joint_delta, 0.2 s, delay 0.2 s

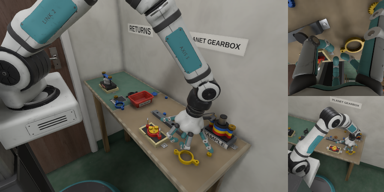R joints 34 44 101 6 47 124, 473 -258 41, -13 18 -98, -95 -31 7, 26, tips 0 -21 132, 112 -36 130, 12 17 133, -12 17 133, -111 -36 131. Torso joints 706. Base. Camera 106 -549 511, 49 72 -50, 82 -57 -2

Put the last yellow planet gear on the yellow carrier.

R505473481483512577501t500501499i501500498m500500500r499500500l499499499 B500500500
